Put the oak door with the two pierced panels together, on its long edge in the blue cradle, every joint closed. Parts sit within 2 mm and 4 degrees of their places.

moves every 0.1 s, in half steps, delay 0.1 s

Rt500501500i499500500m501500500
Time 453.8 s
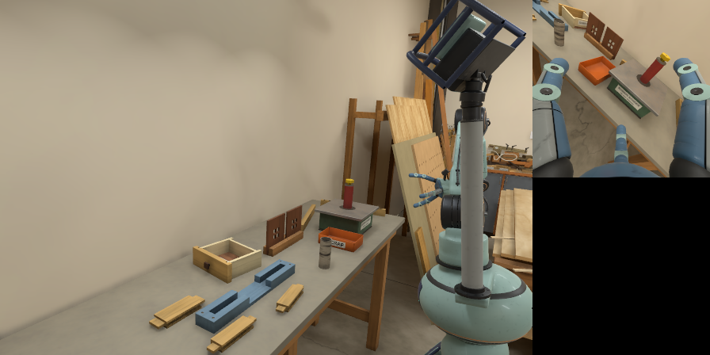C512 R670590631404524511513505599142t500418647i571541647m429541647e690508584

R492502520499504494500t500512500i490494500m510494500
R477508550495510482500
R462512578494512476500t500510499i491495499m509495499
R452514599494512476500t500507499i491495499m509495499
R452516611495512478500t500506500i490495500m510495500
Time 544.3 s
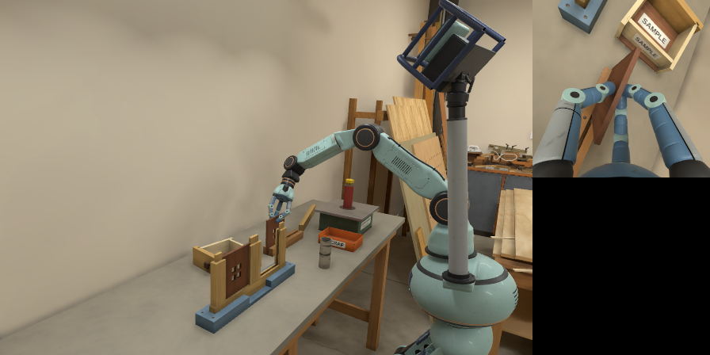C512 R512616603466580451418500557004t500483647i506503648m494503648e599526592

R500498500t500528482i464480463m537480463
R500482500i464480464
R499464498
R499454498
R500456500
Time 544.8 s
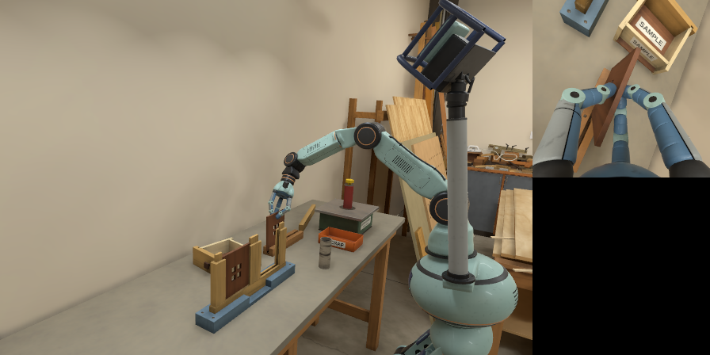C512 R512611603466580451418500557001t500484645i505501647m495501647e600525591

R501472502
hold
R500498500
hold
R499496498
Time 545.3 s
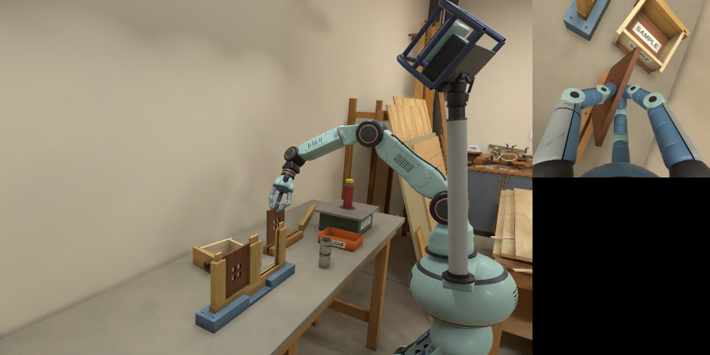C512 R512606603466580451418500557001t500484645i505501647m495501647e602523590

R501480497
R501458493
R496436471
R491424444
R488418421503502501500
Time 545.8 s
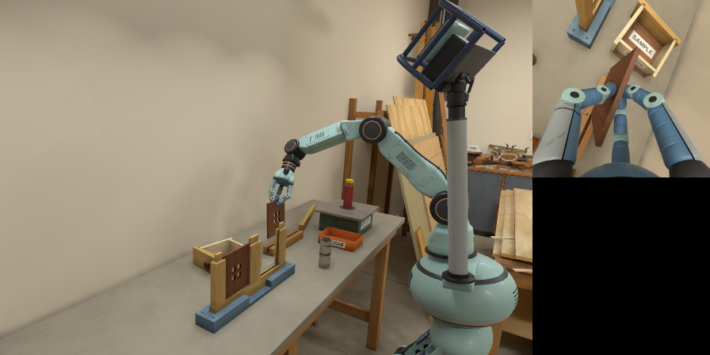C512 R511595598466580451418500557001t500484645i505501647m495501647e604519588

R488422407
R487426401
R487430401
R486432399499500503500
R486434399
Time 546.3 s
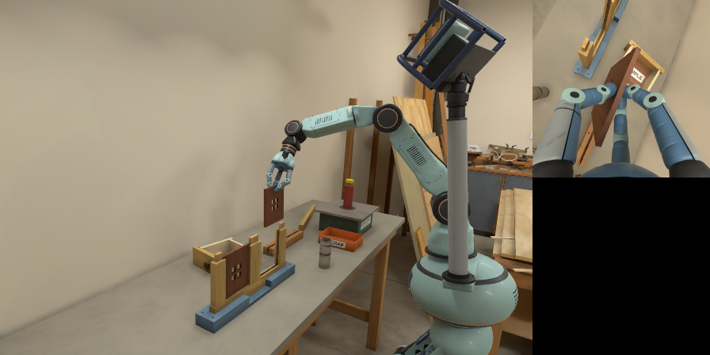C512 R508575572465581453419498558001t500484645i505501647m495501647e610508574

R485436397501500502500
R484438396
R483440394501502502500
R486448395
R488478412
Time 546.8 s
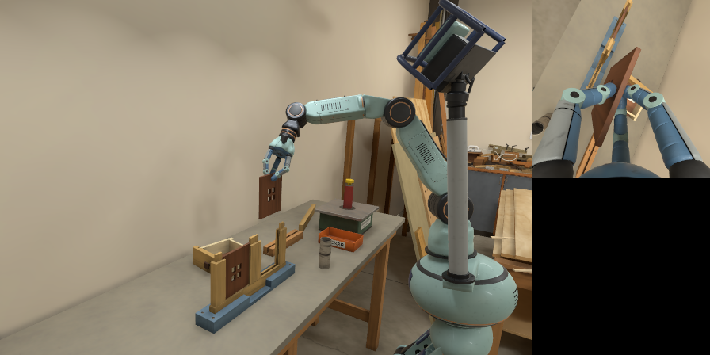C512 R504558543463581454419496559001t500484645i505501647m495501647e614502563

R490508433
R494528463499500503500
R499530489
R501518502500500500500
hold
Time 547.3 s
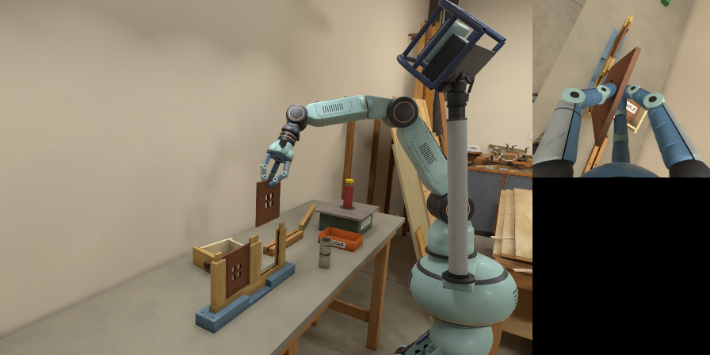C512 R503561531462581454420496559001t500484645i505501647m495501647e613502558

R500502500
hold
hold
R505510502
R510524502499500503500
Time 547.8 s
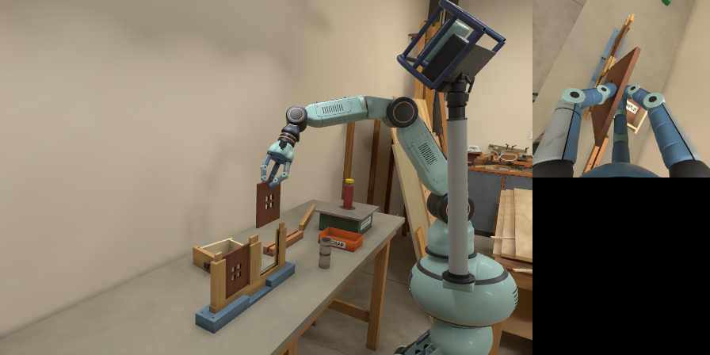C512 R503562531462581455419496559001t500484645i505501647m495501647e613502558

R507532501
R503532501
R500530500
R500524500
R500512500
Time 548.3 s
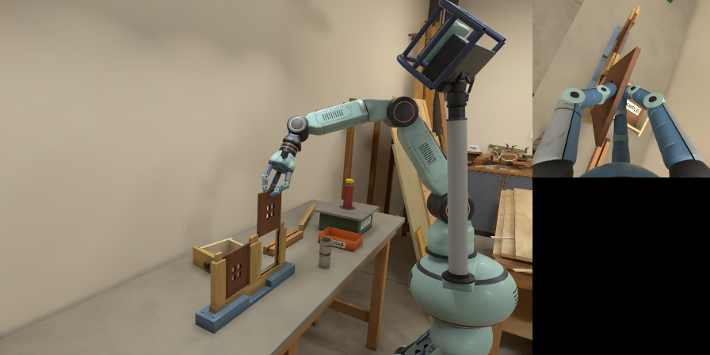C512 R504570532462580454420495559001t500484645i505501647m495501647e613502558

R500504500
hold
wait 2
R502502499
R503504501
R501506502
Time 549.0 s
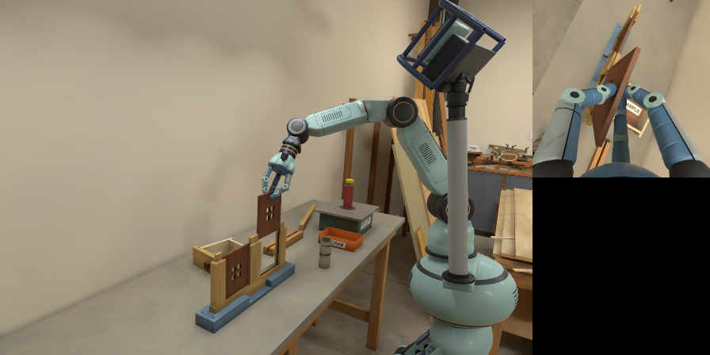C512 R504572531461580454420495559001t500484645i505501647m495501647e613502558

R500506500
R500508500
R500508500
R500508500
R500508500
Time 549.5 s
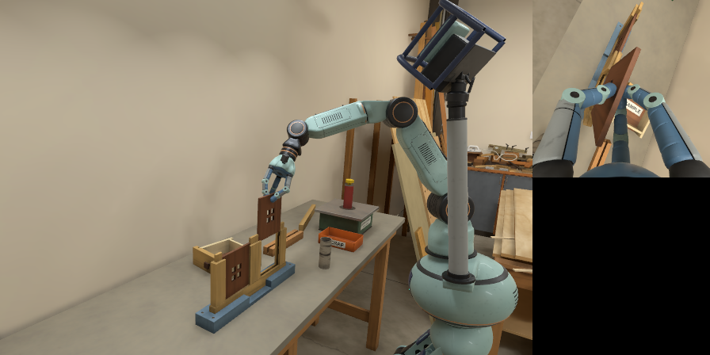C512 R504574532462580454420495559001t500484645i505501647m495501647e613502559

hold
hold
hold
R500526500
R500554500
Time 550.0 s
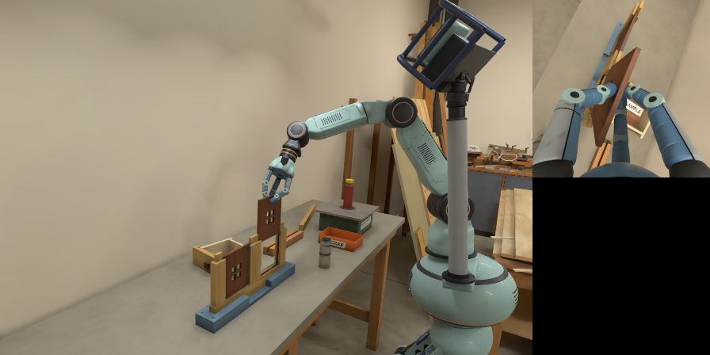C512 R504575532461580454420495559001t500484645i505501647m495501647e612502559

R498566501
R501568502
R501568502
R500566500
R500568500
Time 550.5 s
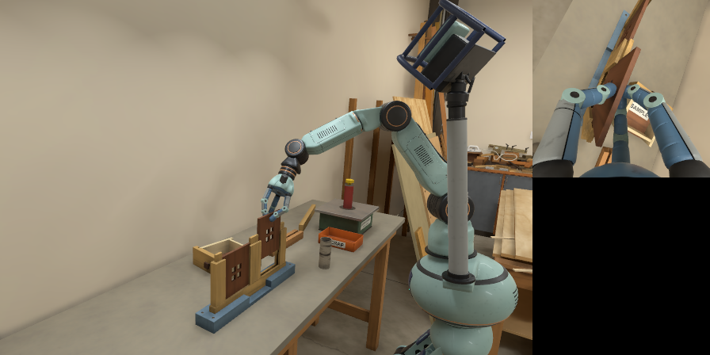C512 R504592532462580454420495559001t500484645i505502647m495501647e608506559

R500562500
R500550500
R500532500
R501518502
hold
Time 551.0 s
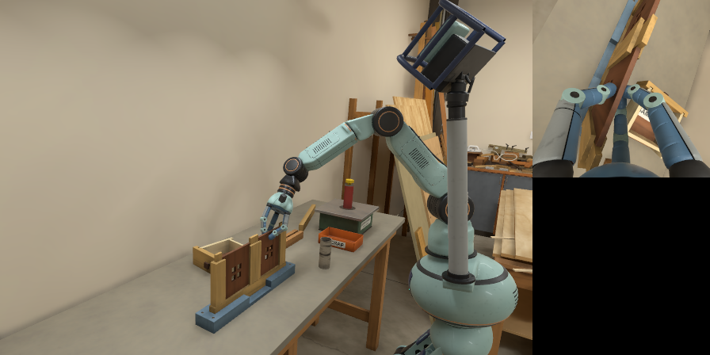C512 R504607532462580454420495559001t500484645i505502647m495501647e602510559

hold
Rt500509494i477488481m523488481
Rt500485500i505504500m494504500
Rt500489497
Rt500489496
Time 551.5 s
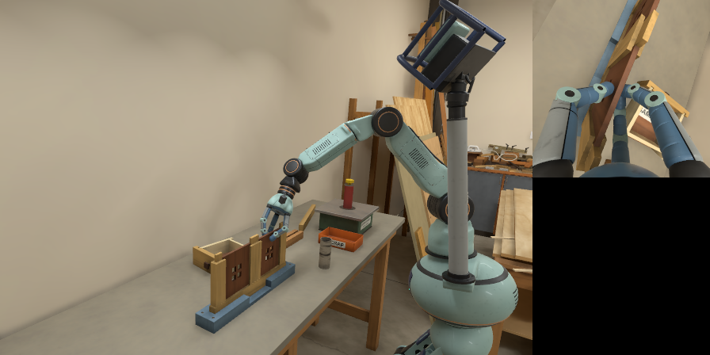C512 R504607532461580454420495559009t500477645i507502646m493502646e602511560

Rt500481500
Rt500482503
Rt500488504m500501500
hold
hold
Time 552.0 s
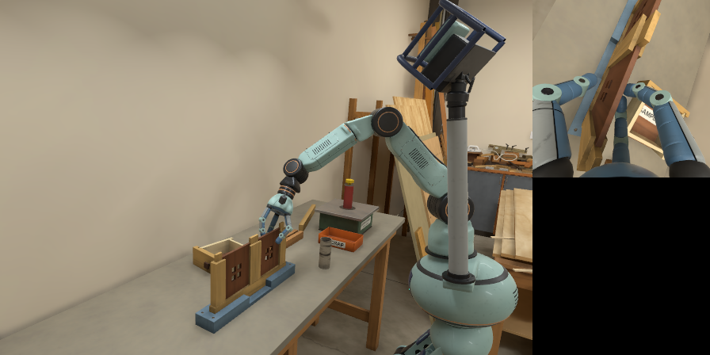C512 R504607532462580454420495559029t500455646i510505647m490506647e602511560

R493478504
R489454514500504500500
R494438541498518492500
R506436571496532484500
R522454599495544478500
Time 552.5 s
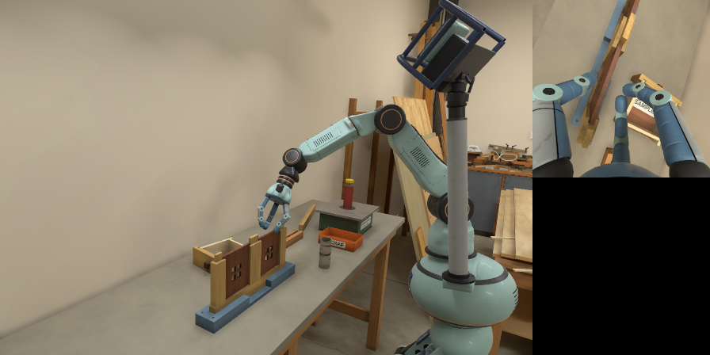C512 R503597538461581457425499566029t500455646i510505647m490506647e605508560

R538478616495552473500
R546492623497552472500
R548496624499550476500
R550500623500552478500
R550502623500552478500
